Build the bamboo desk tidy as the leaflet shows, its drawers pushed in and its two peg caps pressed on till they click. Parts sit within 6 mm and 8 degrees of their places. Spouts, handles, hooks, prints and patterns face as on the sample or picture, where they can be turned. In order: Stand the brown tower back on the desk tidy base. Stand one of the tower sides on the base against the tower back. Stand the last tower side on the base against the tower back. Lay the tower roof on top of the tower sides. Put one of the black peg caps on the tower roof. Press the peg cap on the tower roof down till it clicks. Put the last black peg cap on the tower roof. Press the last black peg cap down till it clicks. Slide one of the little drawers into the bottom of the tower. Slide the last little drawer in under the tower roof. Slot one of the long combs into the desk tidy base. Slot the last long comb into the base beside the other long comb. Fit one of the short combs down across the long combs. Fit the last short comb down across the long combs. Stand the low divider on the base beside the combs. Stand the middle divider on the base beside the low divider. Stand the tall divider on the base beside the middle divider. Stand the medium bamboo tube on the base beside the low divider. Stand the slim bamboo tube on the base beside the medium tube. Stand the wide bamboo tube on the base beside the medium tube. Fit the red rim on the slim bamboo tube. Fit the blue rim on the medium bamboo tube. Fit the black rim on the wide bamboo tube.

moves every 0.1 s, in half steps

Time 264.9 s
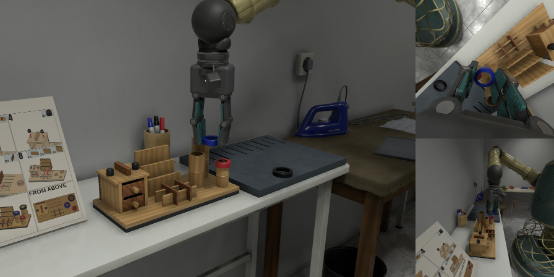C517 R502559456501600500404501527038e589456524

R453512487500482500500
R475520494500490502500
R489522496
hold
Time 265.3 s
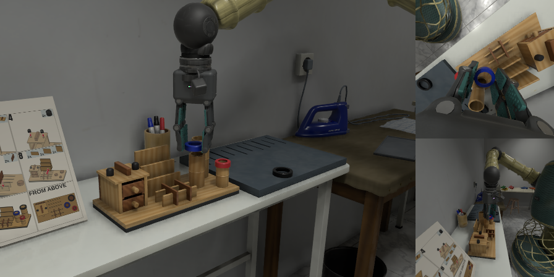C517 R495562454500600500402500518038e583459522

R500504500500500500500
hold
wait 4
R501500508
R505502517
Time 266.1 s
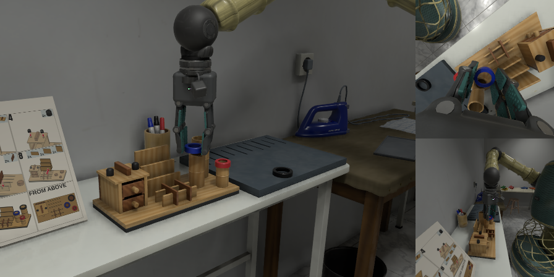C517 R495563454500600500402500518038e583459522

R507504529e517510522
R507506535
R505512530
R502516516
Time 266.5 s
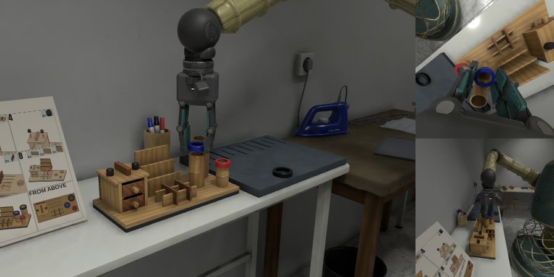C517 R496565461500600500402500518038e586461526

R501516504
R500512500
R500510500
R500512500
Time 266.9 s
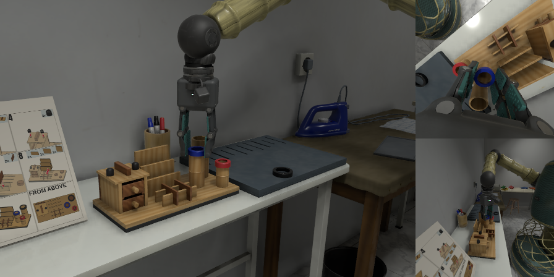C517 R496567462500600500402500518038e586462526

R500512500
R500514500
hold
hold
